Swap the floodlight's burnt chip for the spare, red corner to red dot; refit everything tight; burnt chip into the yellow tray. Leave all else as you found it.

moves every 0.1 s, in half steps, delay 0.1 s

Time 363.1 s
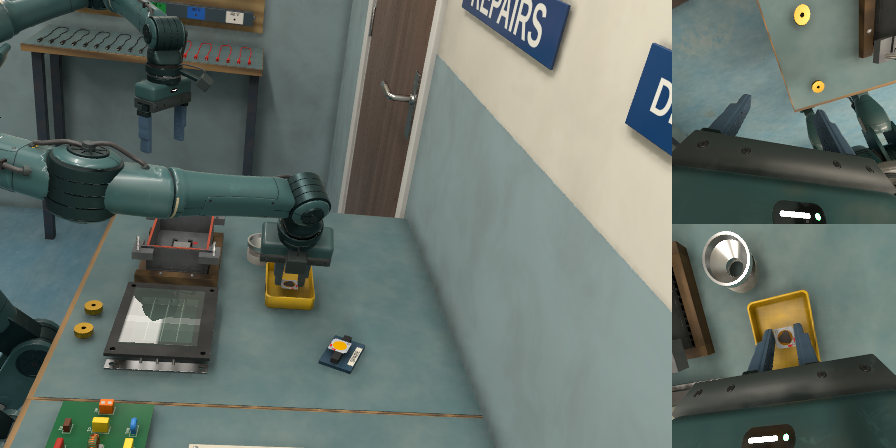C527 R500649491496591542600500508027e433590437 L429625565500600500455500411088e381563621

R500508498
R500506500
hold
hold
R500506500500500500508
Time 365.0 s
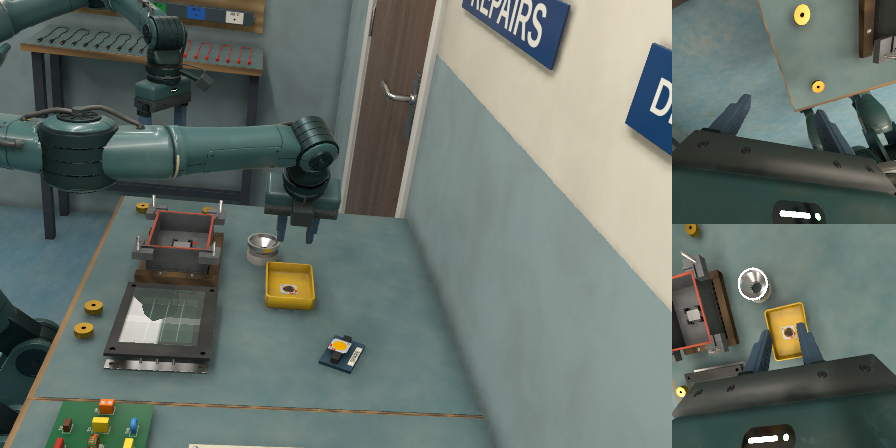C527 R500627490497591542600500508035e433579435 L429625565500600500455500411088e381563620

hold
B500498501
B499492504
B499484509
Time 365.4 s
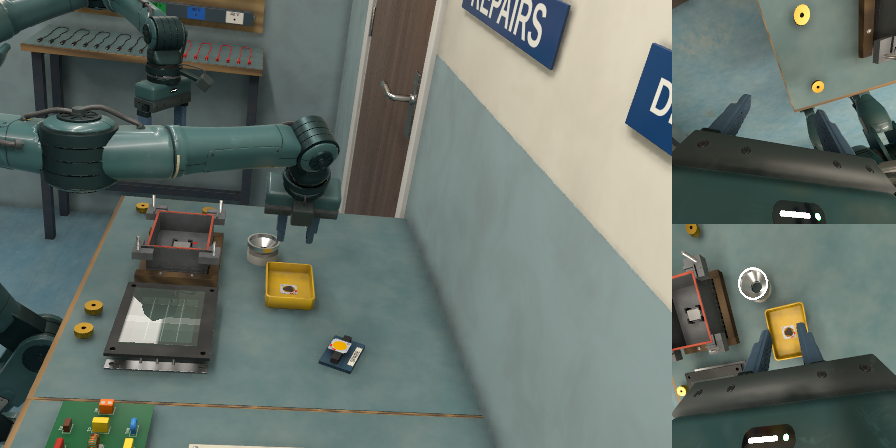C527 R500627490497591542600500508035e434579435 L429625564500600500455500411088e381563620

B499477513
L500500498 B499472516
B499470518
B499470518
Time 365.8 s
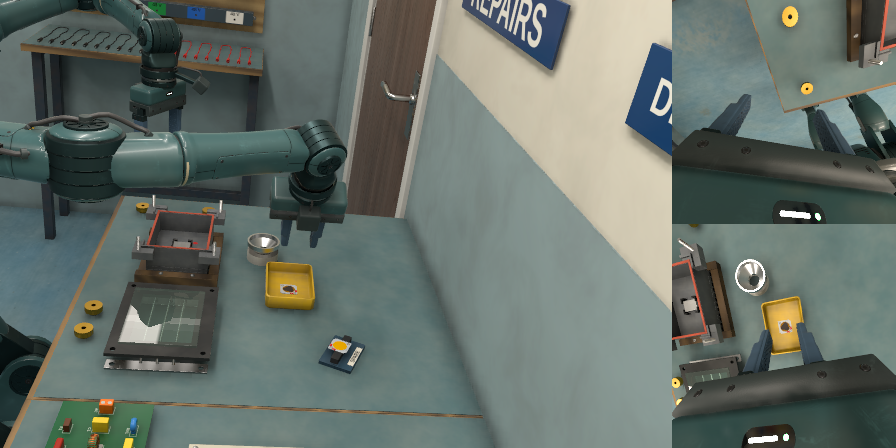C527 R502628487495591542599500512035e437579430 L428625558500600500459500409088e378563613

B499474516
B499479512
B500485509
hold
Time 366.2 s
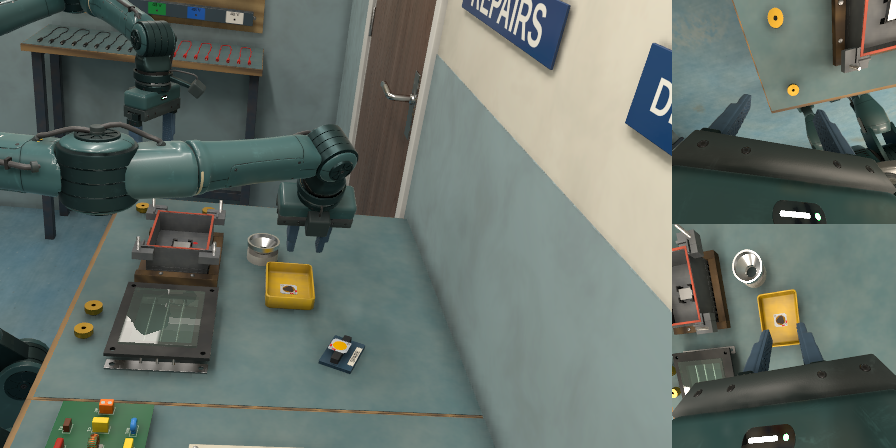C527 R504628483493591542599500517035e443579423 L427625551500600500463500407088e374563603

R500500502
hold
hold
hold
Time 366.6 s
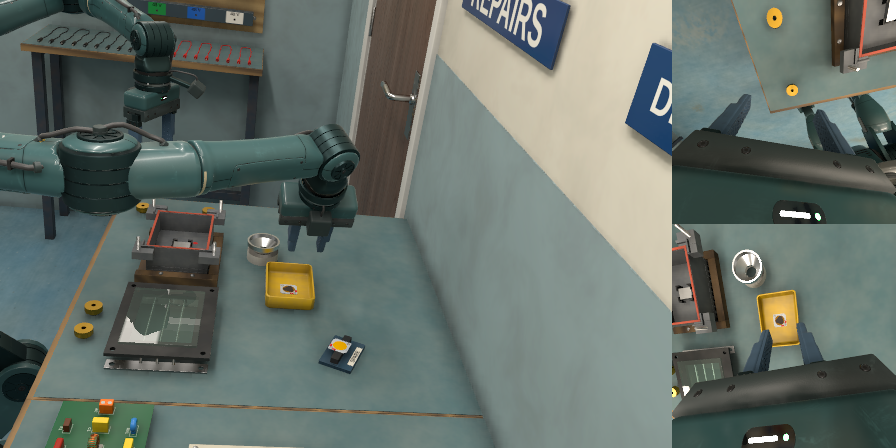C527 R504627484493591542598500517035e444579423 L427625551500600500464500407088e374563602

hold
hold
R514510475498512500503
R528522447498524500500
R540532426498536500500
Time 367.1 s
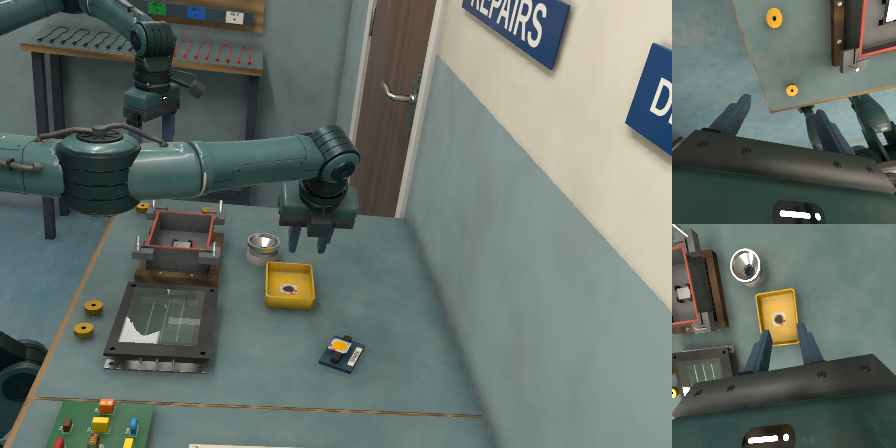C527 R506628482494591541599500514035e443579421 L427625551500600500464500407088e374563602

R547538414498542500500
R550538405500544500500
R548536410500544498500
R540530426502536498500
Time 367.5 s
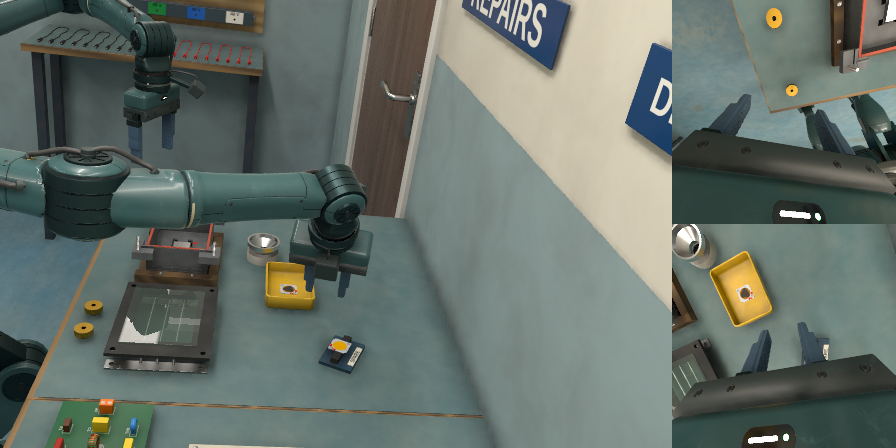C527 R515636463507591541599500484038e442582413 L427625551500600500464500407088e374563602

R528522447502526500500
R514512473500514500500
hold
hold
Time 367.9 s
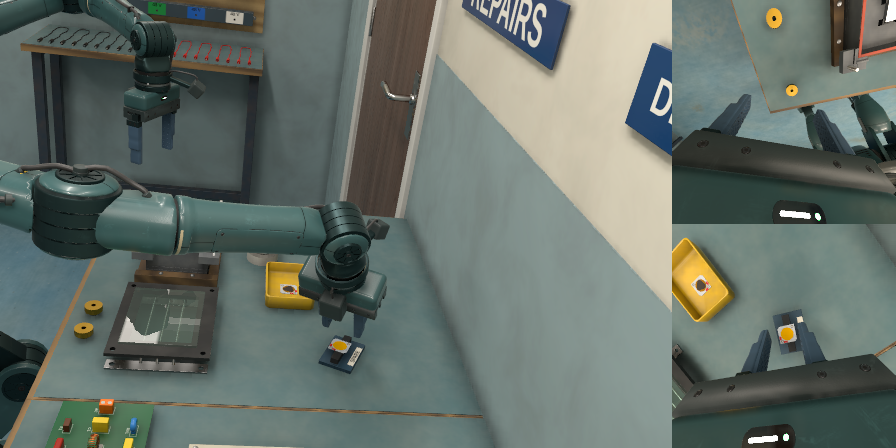C527 R522641451515591540593500464038e441585409 L427625551500600500464500407088e374563602

R502498500
hold
hold
hold
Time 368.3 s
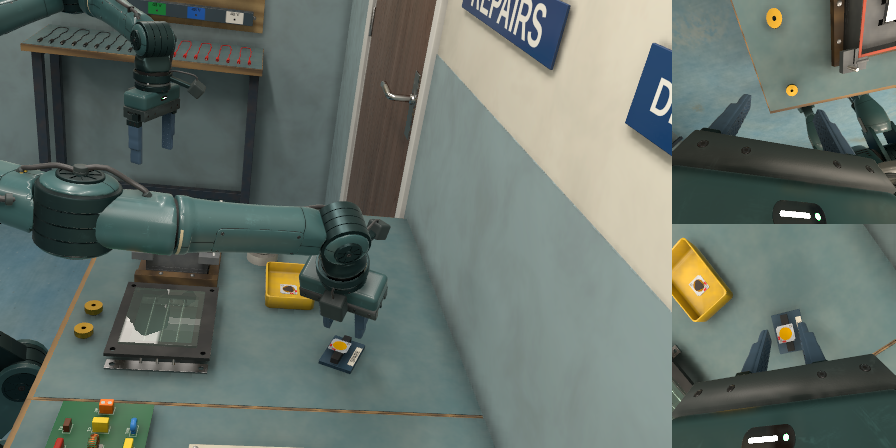C527 R522641451515591539593500464038e441585409 L427625551500600500464500407088e374563602

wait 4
R500500502
hold
hold
hold
R498516502500498500500
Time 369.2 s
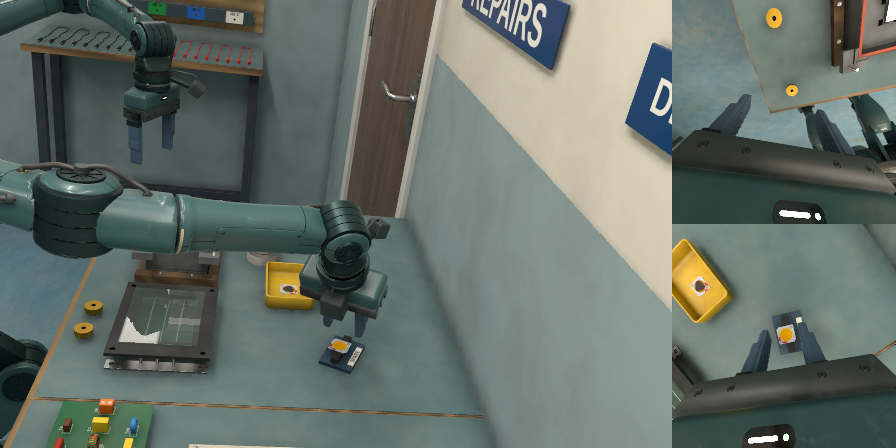C527 R522641451515591539593500464038e441585409 L427625551500600500464500407088e374563602

R498532504
R500534504
R500526500
R500514500
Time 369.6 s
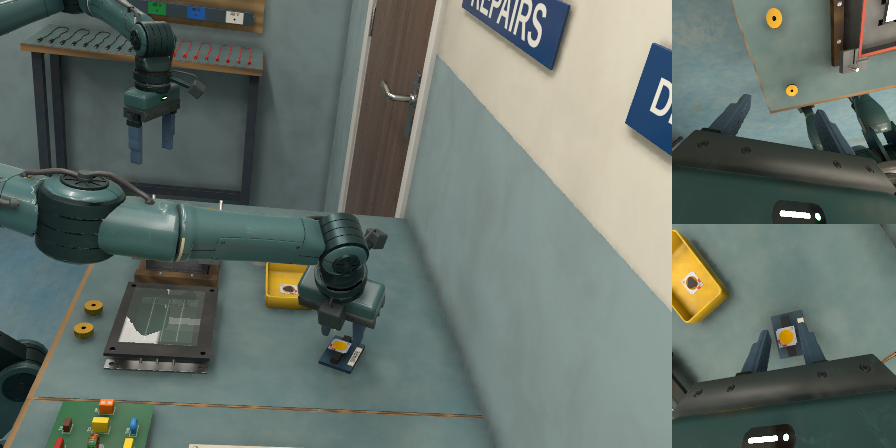C527 R522646452515591539594500465038e442588411 L427625551500600500464500407088e374563602

R500508500
hold
hold
R500500500500500500497
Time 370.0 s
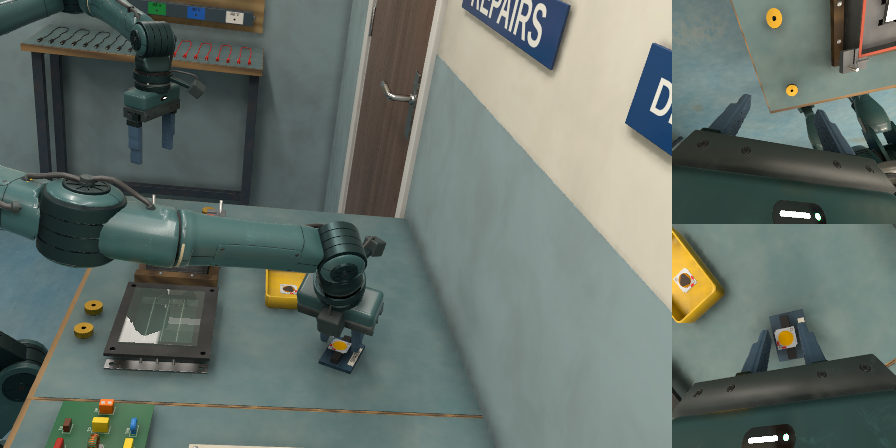C527 R522648452515591539594500465038e442589411 L427625551500600500464500407088e374563602

hold
R500500500500500500497
hold
R500500500500500500497
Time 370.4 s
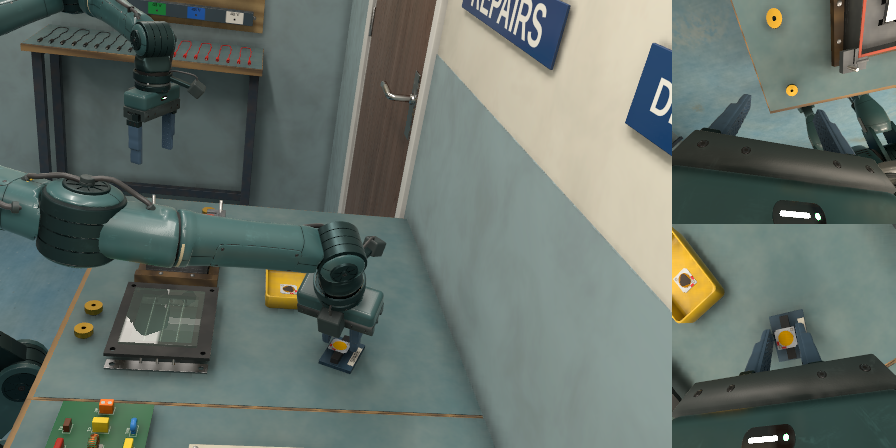C527 R522648452515591539594500465032e442589411 L427625551500600500464500407088e374563602

hold
R500500500500500500497
hold
hold
R500500500500500500497
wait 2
R498474500500502502500 L495500516500496500500
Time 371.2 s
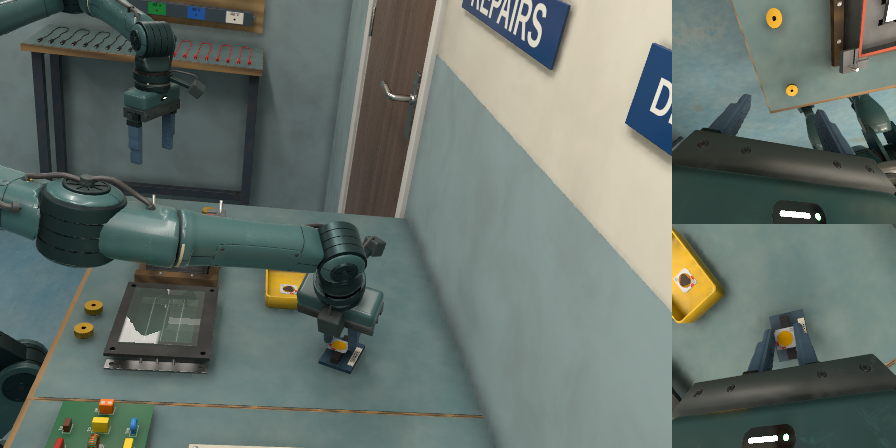C527 R522648452515591539594500465027e442589411 L427625551500600500464500407088e374563602

R492450505498508504500 L491500531500492500500
R470448521493530513500 L487500537500492500500
R447464539490554523500 L489500533500492500500
R436474546488568525500e494450482 L490500529500492500500
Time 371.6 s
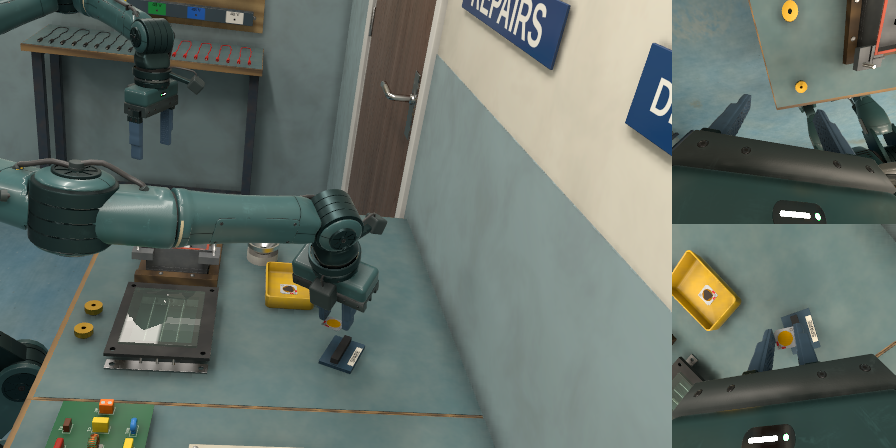C527 R517639455514593534586505450027e441583407 L425625557500600500468500405088e369564605

R432480548486572523500e496446498 L492500529500492500500
R430482550486576521500 L494500521
R426482553486582519500 L497500510
R424480553483586515500
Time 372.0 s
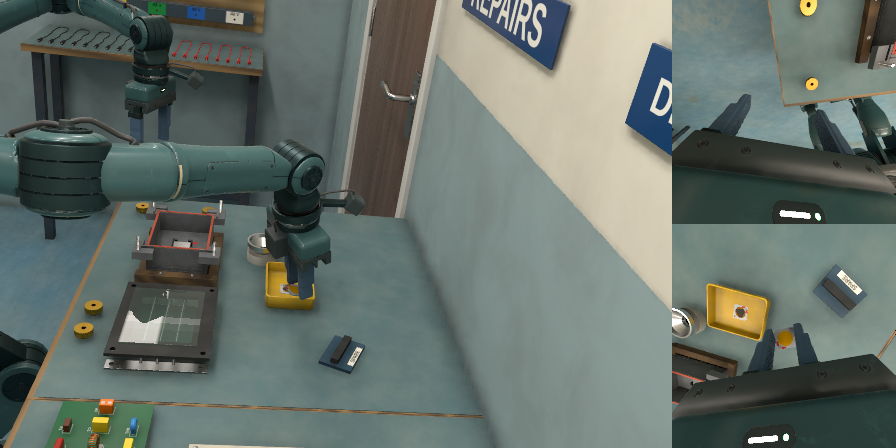C527 R502635466513598517545510411027e440572406 L423625562500600500473500404088e365565607

R424478553483588512500
R422478555483590508500
R421478557480592504500
R419478559480592498500
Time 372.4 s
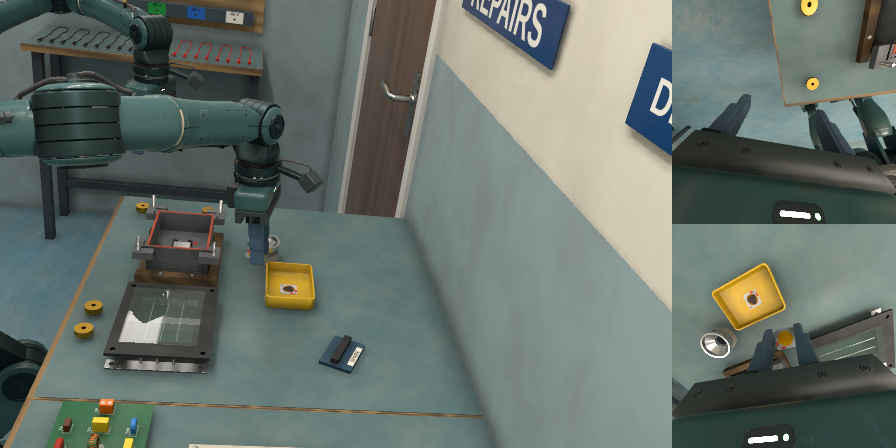C527 R483630480509599494471497404027e440561420 L423625562500600500473500404088e365565607

R417480559479594492500e489458587
R417482559479594488500
R419482557478592482500
R422486555478586478500
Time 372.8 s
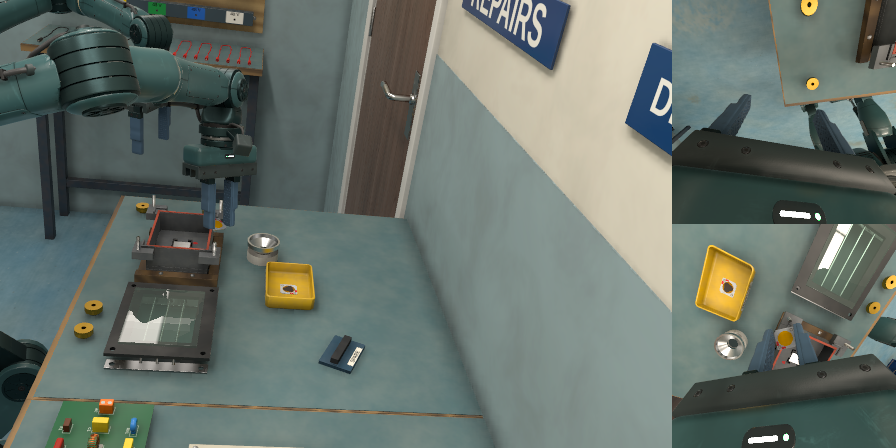C527 R466626492507597475421490440027e439554435 L423625562500600500473500404088e365565607

R428496552480578478500
R441512543482564479500
R468538523491536487500
R489558507498512496500
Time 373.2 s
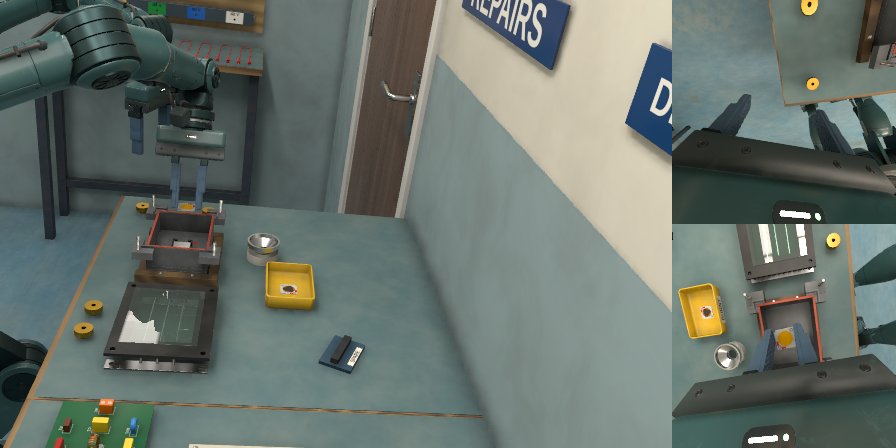C527 R452627502504591458401499489027e433552455 L423625562500600500473500404088e365565607

R498562500500502500500
R498550500
R498526500 L500500500
hold
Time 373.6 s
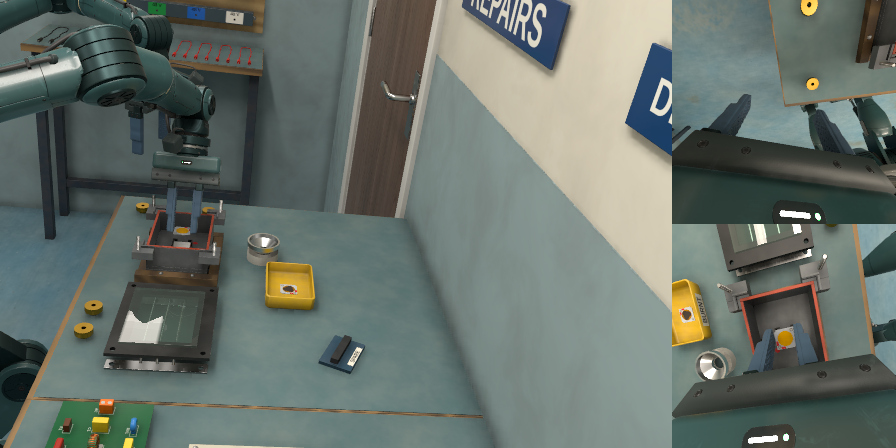C527 R451639502503591458400500492027e434559458 L423625562500600500473500404088e365565607

hold
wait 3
L500498500
hold
hold
